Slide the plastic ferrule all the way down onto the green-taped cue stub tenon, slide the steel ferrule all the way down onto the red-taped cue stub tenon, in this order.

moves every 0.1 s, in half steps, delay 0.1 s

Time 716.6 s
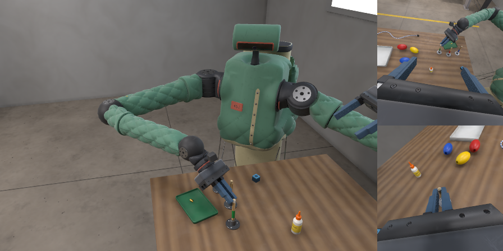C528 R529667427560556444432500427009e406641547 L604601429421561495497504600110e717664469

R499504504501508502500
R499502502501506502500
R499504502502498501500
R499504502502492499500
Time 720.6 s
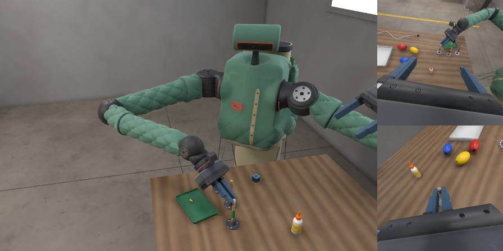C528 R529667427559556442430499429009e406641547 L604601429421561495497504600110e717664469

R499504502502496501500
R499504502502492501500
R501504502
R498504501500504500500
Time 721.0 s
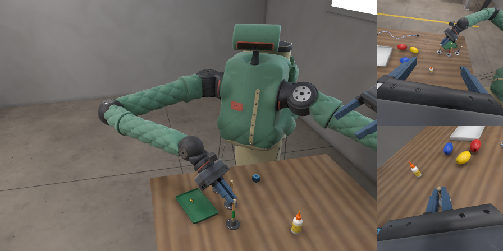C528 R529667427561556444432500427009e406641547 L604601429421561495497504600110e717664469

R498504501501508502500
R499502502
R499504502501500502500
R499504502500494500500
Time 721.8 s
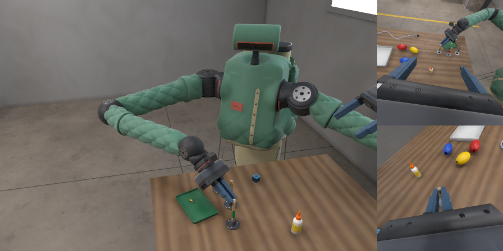C528 R529667427559556442430499428009e406641547 L604601429421561495497504600110e717664469

R499504504502500499500
R501504504502494499500
R501504504501494502500
R501502504501500502500
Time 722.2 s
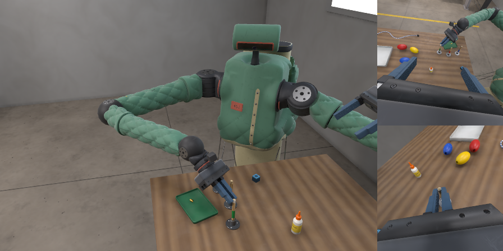C528 R529667427560556443431500427009e406641547 L604601429421561495497504600110e717664469

R501502502501506502500
R501504502502506501500
R501504502502502499500
R500504500500494500500
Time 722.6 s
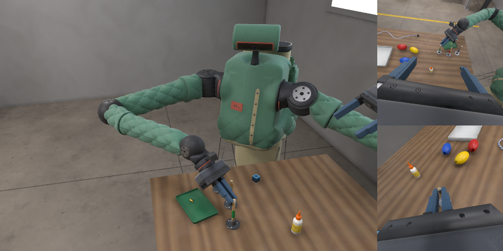C528 R529667427559556442429500429009e406641547 L604601429421561495497504600110e717664469

R500504500501492502500
R501504502502498501500
R498502501501506502500
R498504501500508500500
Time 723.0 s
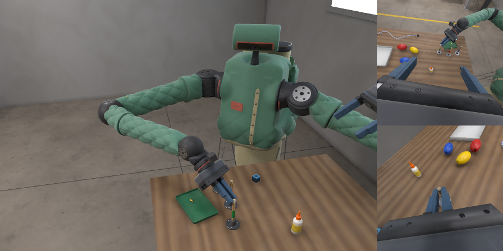C528 R529667427560557443431500427009e406641547 L604601429421561495497504600110e717664469

hold
R501504502
hold
hold
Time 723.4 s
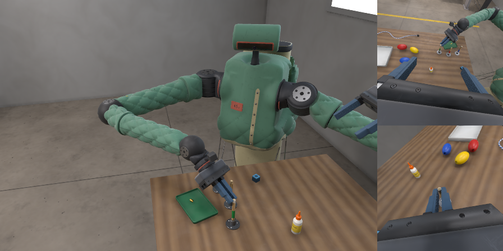C528 R529667427559556442430500429009e406641547 L604601429421561495497504600110e717664469

hold
R501502502501498502516
R501500502
hold
R501492504500498500500
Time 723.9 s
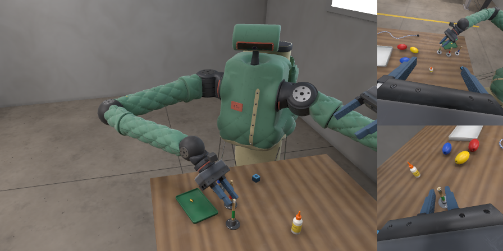C528 R529668427559557442430500428025e406641547 L604601429421561495497504600110e717664469

R498484507
R494476508
R489464514
R487458519502500501500
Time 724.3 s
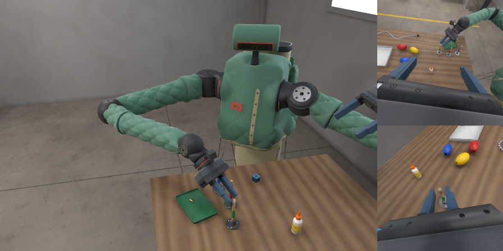C528 R528663428559557443431500428025e405639548 L604601429421561495497504600110e717664469

R486468529509500508500
R485482542515500514500
R486492565524500526500e504434501
R485496582536500537500e513410494
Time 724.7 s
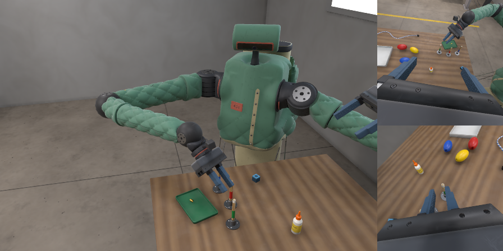C528 R526659435555565447431500428025e404633550 L604601429421561495497504600110e717664469

R484494594542500544500
R485496598545498547500
R482496601548498548500
R484498599547500546500
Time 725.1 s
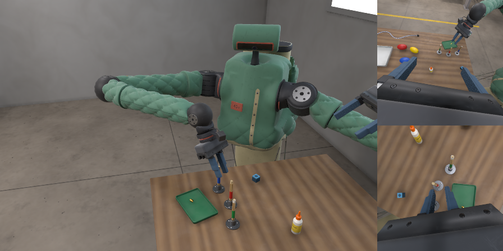C528 R522659454530591471431499427025e407614550 L604601429421561495497504600110e717664469

R484504592542500542500
R485510577534500536500e540446472
R490514551524500524500
R496514528514500512500
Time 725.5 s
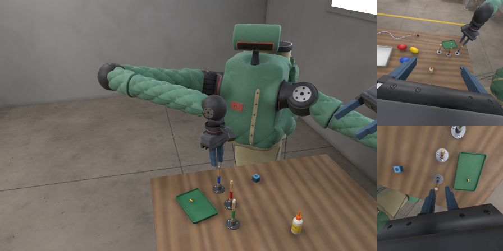C528 R519661472502600498431500428025e415597546 L604601429421561495497504600110e717664469

R498510513
hold
R499498502501500502500
hold
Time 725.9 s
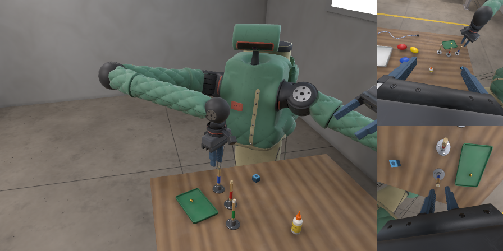C528 R519663473500600501431500428025e415597545 L604601429421561495497504600110e717664469

hold
hold
hold
hold
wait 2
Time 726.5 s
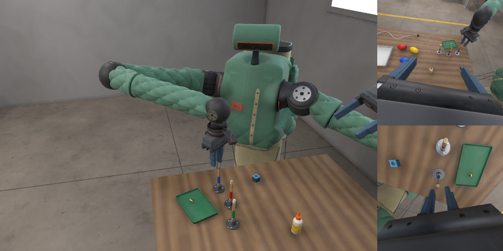C528 R519663473499600501431500428025e416597545 L604601429421561495497504600110e717664469

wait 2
R501500502
R502502501
R506506500498500499500
R508508500498502499500
R506508500
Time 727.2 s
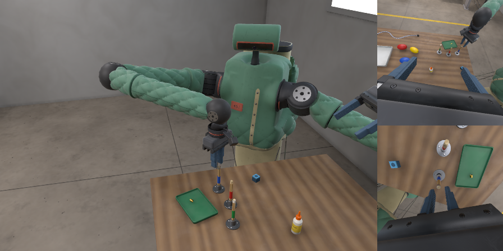C528 R520664472500600500431500428025e416598544 L604601429421561495497504600110e717664469

R504506499
R504506499
R504506499499500498490
R504502499
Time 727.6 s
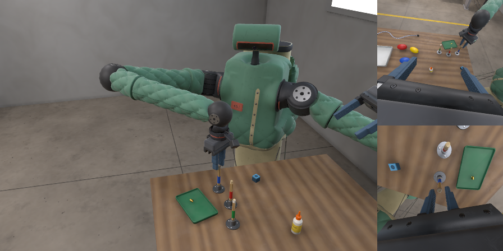C528 R521666472500600500430500428025e417599543 L604601429421561495497504600110e717664469

R502500499
hold
hold
R499498504500500500492
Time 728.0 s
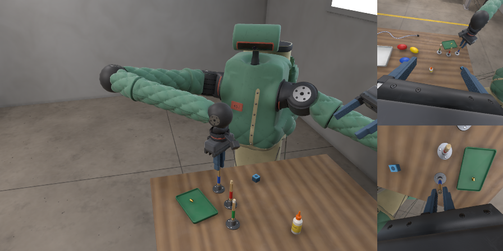C528 R521667471500600500430500428015e417599542 L604601429421561495497504600110e717664469

hold
R499498502
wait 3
R499494502
R499492502
R499486502
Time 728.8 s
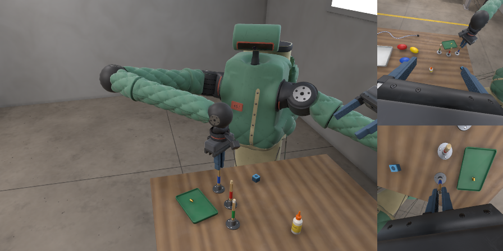C528 R521666471501600500430500428010e417599542 L604601429421561495497504600110e717664469

R499482502
R499472502
R501466496
R508474477
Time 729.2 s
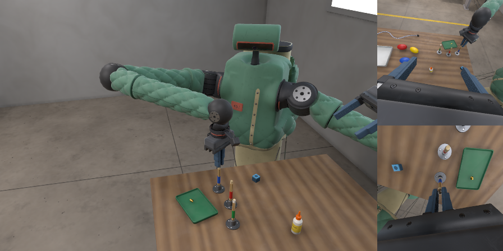C528 R521661471501600500430500428010e418597543 L604601429421561495497504600110e717664469

R517488453
R527496429e546504445
R530498420e556504437
R522504441
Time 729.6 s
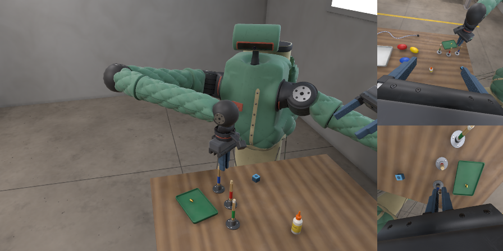C528 R526660459500600501430501428010e423597536 L604601429421561495497504600110e717664469

R511508467
R503506489
hold
hold
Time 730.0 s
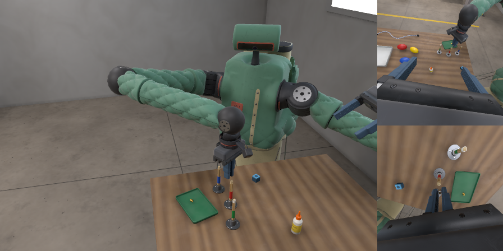C528 R528662452500600500430500428010e428598531 L604601429421561495497504600110e717664469

hold
hold
hold
hold
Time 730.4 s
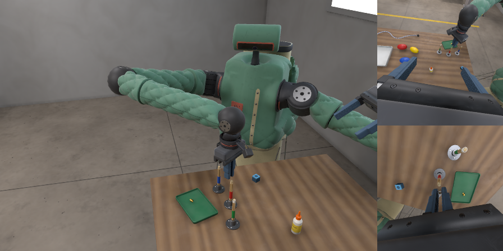C528 R528662452500600500430500428010e429598530 L604601429421561495497504600110e717664469

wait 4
R501496502
R504496499
R507498496
R508498493
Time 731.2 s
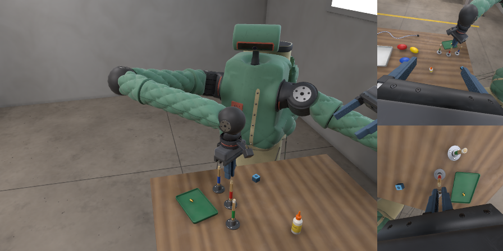C528 R529662451500600500430500428010e429598530 L604601429421561495497504600110e717664469

R507498494
R505500496
R502504499
R501504502
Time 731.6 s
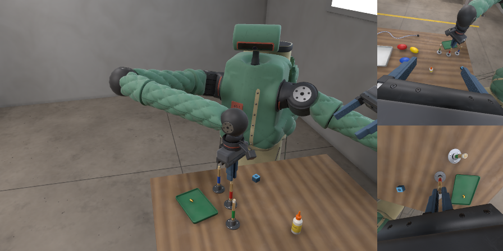C528 R530662450500600500430500428010e431598528 L604601429421561495497504600110e717664469

R501504502
R501504504
R499504504
R499504502
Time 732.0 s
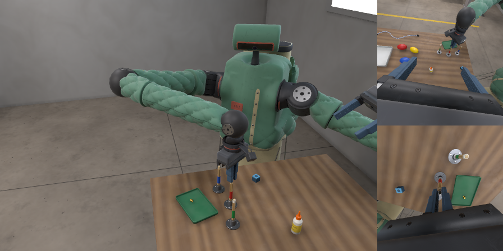C528 R531664450500600500430500428010e431599528 L604601429421561495497504600110e717664469

R499504502
hold
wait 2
R499500502
R499502502
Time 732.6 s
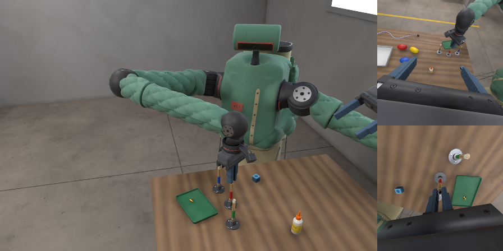C528 R530665450501600500430500428010e431600528 L604601429421561495497504600110e717664469

R499504502
R499504502
R499504502
R499504502
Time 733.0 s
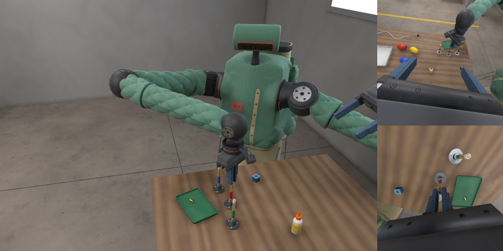C528 R530666450501600500430500428010e430600528 L604601429421561495497504600110e717664469

R499502502
hold
hold
R499500502500500500514
R499498502
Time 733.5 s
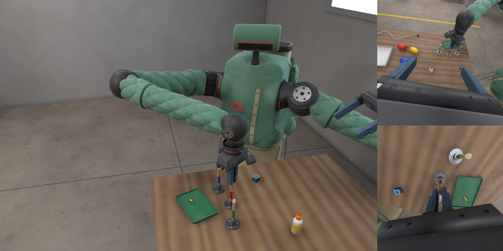C528 R530667450501600500430500428010e430601528 L604601429421561495497504600110e717664469

hold
R501492504
R501484504
R499472504
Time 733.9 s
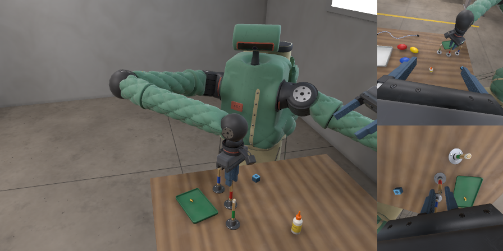C528 R531666450501600500430500428024e431600528 L604601429421561495497504600110e717664469

R499446502
R499420502
R501406502e518458503
R499406502
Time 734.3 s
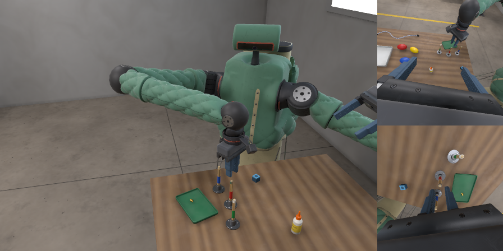C528 R530651450501600500430500428024e432593530 L604601429421561495497504600110e717664469

R499434504
R499462502
R499484502
hold
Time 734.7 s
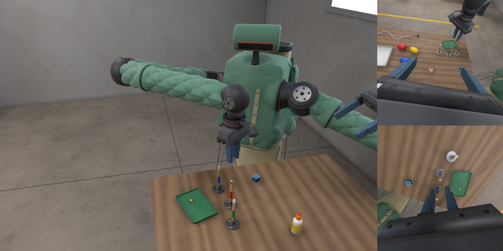C528 R530642450501600500430500428024e433589531 L604601429421561495497504600110e717664469

hold
hold
hold
hold
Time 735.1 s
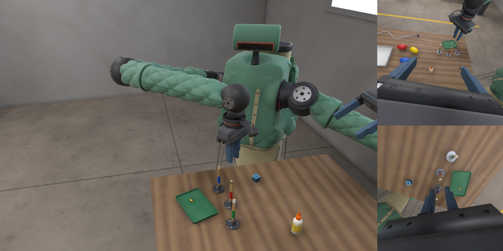C528 R530642450501600500430500428024e433589531 L604601429421561495497504600110e717664469

hold
hold
hold
hold
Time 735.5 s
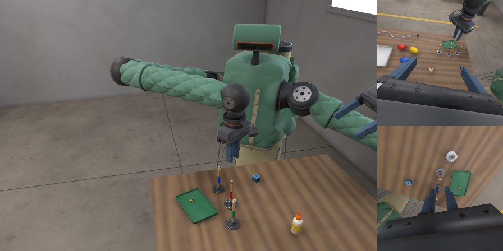C528 R530642450501600500430500428024e433589531 L604601429421561495497504600110e717664469

done
